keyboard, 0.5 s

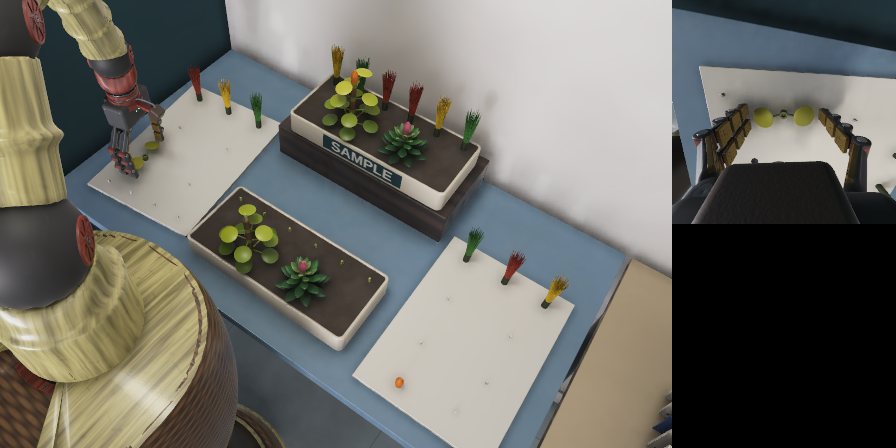R -411 1027 913, 0 100 -1, 40 0 92, 108. Base. Camera 1053, 3 82 58, 100 -3 0

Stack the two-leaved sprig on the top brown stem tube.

> x19
